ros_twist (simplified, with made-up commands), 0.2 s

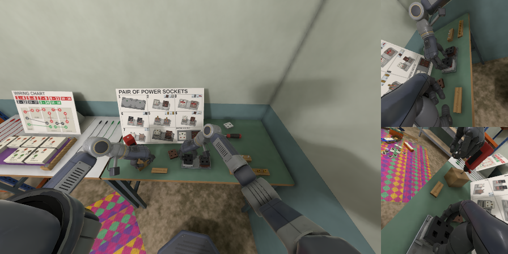R 503 95 56, 0 0 -100, -13 99 0, 46, tips 15 15 125, 24 76 125, 6 76 125, -10 43 56, -22 42 51. L 385 281 132, 0 0 -100, -64 77 0, 4, tips 17 -33 107, 18 -61 108, 6 -43 74, -10 -40 66, -21 -39 60. Base. Camera 114 16 693, 70 12 -70, 17 -99 0

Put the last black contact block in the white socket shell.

right_twist: {linear: {x: 0.013, y: 0.005, z: -0.009}, angular: {x: -0.15, y: -0.20, z: 0.05}}
right_gripper: {position: 0.031}
right_thumb: {thumb_x: 0.000, thumb_y: 0.000, thumb_z: 0.000}
right_index: {index_x: 0.000, index_y: 0.000, index_z: 0.000}
right_middle: {middle_x: 0.000, middle_y: 0.000, middle_z: 0.000}
right_ring: {ring_x: 0.000, ring_y: 0.000, ring_z: 0.000}
right_little: {little_x: 0.000, little_y: 0.000, little_z: 0.000}
left_twist: {linear: {x: 0.000, y: 0.000, z: 0.000}, angular: {x: 0.00, y: 0.00, z: 0.00}}
left_gripper: {position: 0.004}
left_thumb: {thumb_x: 0.000, thumb_y: 0.000, thumb_z: 0.000}
left_index: {index_x: 0.000, index_y: 0.000, index_z: 0.000}
left_middle: {middle_x: 0.000, middle_y: 0.000, middle_z: 0.000}
left_ring: {ring_x: 0.000, ring_y: 0.000, ring_z: 0.000}
left_little: {little_x: 0.000, little_y: 0.000, little_z: 0.000}
cmd_vel: {linear: {x: 0.000, y: 0.000}, angular: {z: 0.00}}
